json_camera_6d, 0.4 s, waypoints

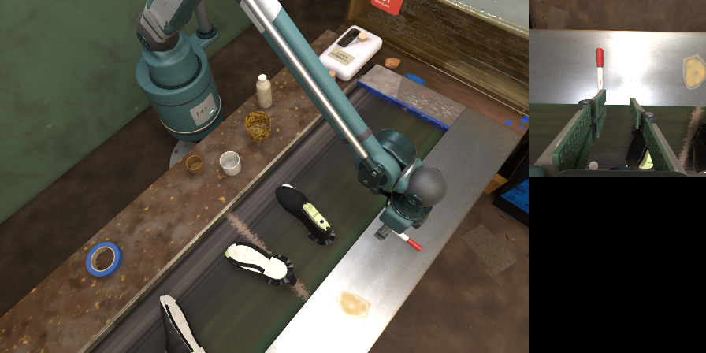R 363 152 935, 8 43 90, -68 68 -26, 51. Camera 1040, -8 -43 -90
{"arm": {"position": [0.363, 0.152, 0.935], "rotation": [0.724, 0.595, -0.350, -0.685, 0.680, -0.262], "gripper": 0.051}}

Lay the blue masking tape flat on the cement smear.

{"arm": {"position": [0.239, 0.145, 0.901], "rotation": [0.719, 0.605, -0.343, -0.691, 0.674, -0.260], "gripper": 0.051}}
